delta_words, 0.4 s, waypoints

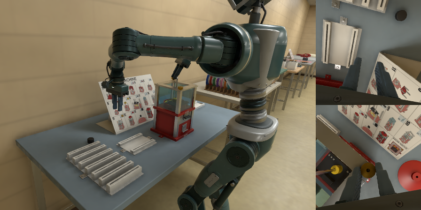R 112 233 1189, -41 91 -8, -22 -1 98, 26. L -175 354 936, 1 100 1, -78 0 63, 26. Base. Camera 1255, 2 33 94, 100 -6 0

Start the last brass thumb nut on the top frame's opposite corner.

R down 3 near 2 cw 22 close 25 L right 0 B500500500
